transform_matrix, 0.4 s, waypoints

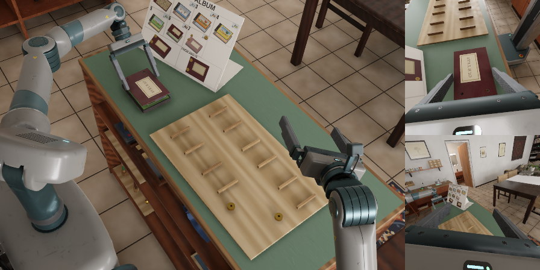R 643 -137 408, 52 80 -29, 76 -59 -28, 128. L 585 563 54, -3 -65 -76, -100 5 0, 119. Camera 44 -453 1159, 40 47 -78, 79 -62 3
right matrix: 0.396 0.756 0.521 0.643 0.070 -0.591 0.804 -0.137 0.915 -0.282 -0.287 0.408; gripper: 0.128
left matrix: -0.035 -0.999 -0.030 0.585 -0.759 0.046 -0.650 0.563 0.650 0.000 -0.760 0.054; gripper: 0.119

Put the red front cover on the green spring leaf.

right matrix: 0.396 0.756 0.521 0.643 0.069 -0.590 0.804 -0.138 0.916 -0.283 -0.286 0.408
left matrix: -0.035 -0.999 -0.030 0.585 -0.761 0.047 -0.647 0.562 0.648 0.000 -0.762 0.049; gripper: 0.111
